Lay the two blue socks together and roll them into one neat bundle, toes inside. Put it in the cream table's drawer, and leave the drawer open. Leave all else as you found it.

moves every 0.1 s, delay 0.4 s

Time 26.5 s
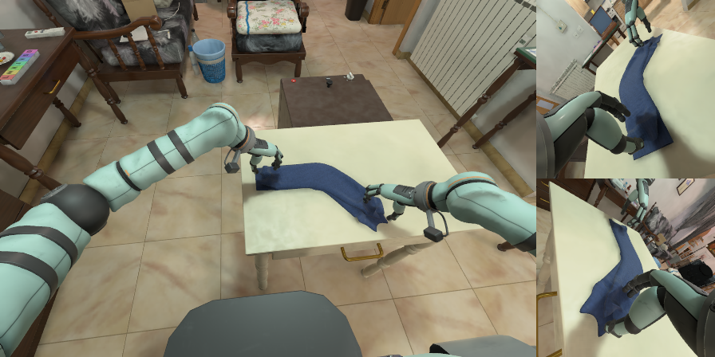C556 R573629316499600500435500576055t513506605i518573605m503573605e631572240 L501623344500600500405500468040t512487605i518434606m503434605e421584294 E494549

hold
hold
L498498500
hold
L499499499
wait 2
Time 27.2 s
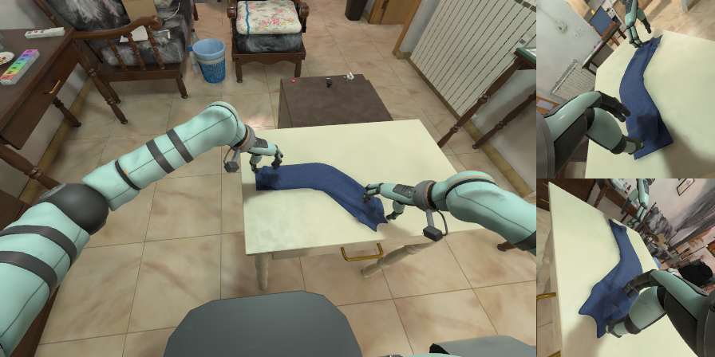C556 R573629316499600500435499576055t513506605i518573605m503573605e631572241 L500623344500600500405500468040t512487605i518434606m503434605e421584294 E494549

R496506497502500501500t500504500i500495500m500495500 L499495499
R493512496504500503500 L499493499
R492513495504500504500t500504500i500495500m500495500 L498492498
R493511495504500503500t500504500i500495500m500495500 L495492496500499500500
R495506498t500504500i500495500m500495500 L487493491500497500500
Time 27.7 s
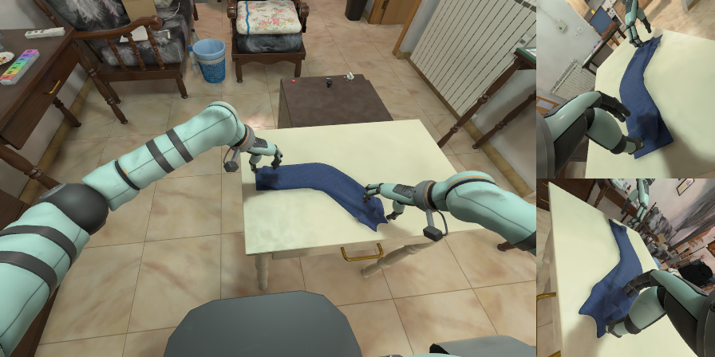C556 R573629316499600501435499576054t513506605i518573605m503573605e631572241 L500623345500600500405500468040t512487605i518434606m503434605e421584294 E494549

R497503500i500495500m500495500 L480495487500497500500
R497503502i500495500m500495500 L478496487500496500500
R497503503i500495500m500495500 L478495487500496500500
R498503502499501500500i500495500m500495500 L478495487500496500500
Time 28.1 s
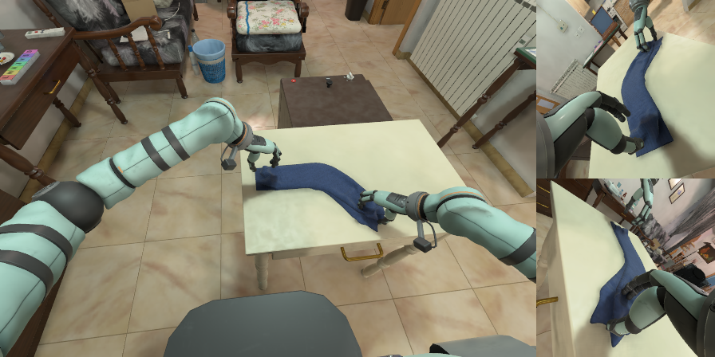C556 R570634315495600506435492576045t511509604i517567605m503566605e628578237 L499620344500600500405500467040t512487605i518434606m503434605e419583294 E494549

R498503501i500495500m500495500 L478495487500496500500
R498503502t502501500i500495500m500495500 L478495486499496500500
R498503502i500495500m500495500 L478495486499496500500
R498503501500500500500i500495500m500495500 L478495486500496500500
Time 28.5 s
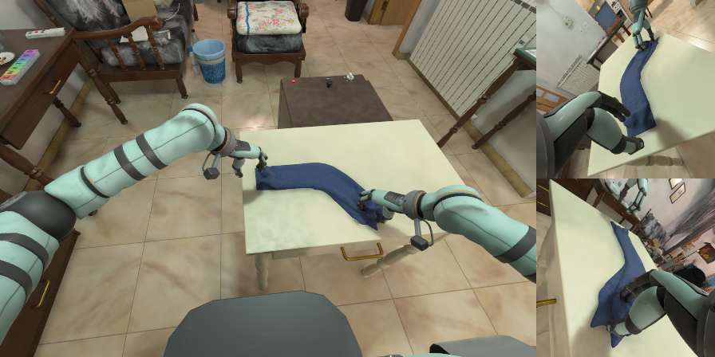C556 R569634317495600506435493576040t511508604i517561605m503560605e628579238 L489618338500600501408500462040t512487605i518434606m503434605e409583290 E494549

R498503501t502502500i500495500m500495500 L478495487500497500500
R498503501i500495500m500495500 L479495487499497500500
R498503501i500495500m500496500 L479495486499496500500
R498503501499500500500i500495500m500496500 L478494486500496500500
